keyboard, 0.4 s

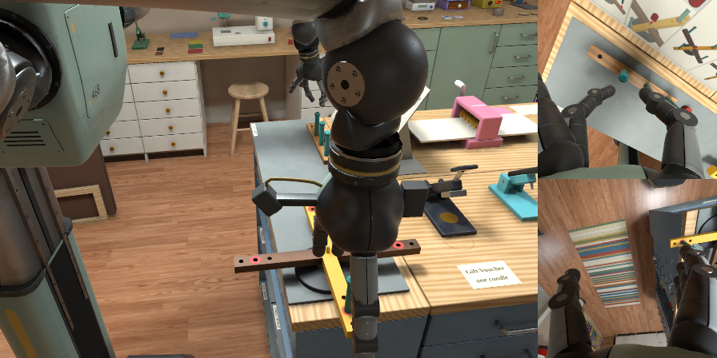R 77 339 308, 0 100 -1, -2 1 100, 126, tips 0 -75 145, 23 74 147, 0 74 147, -23 74 147. L 143 524 1282, 20 97 15, 58 1 -81, 31, tips 0 25 145, 23 -103 129, 0 -24 147, -23 -102 129. Base. Camera 1544, -1 54 84, 100 2 0

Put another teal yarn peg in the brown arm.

L> d1 f19 w14 q1
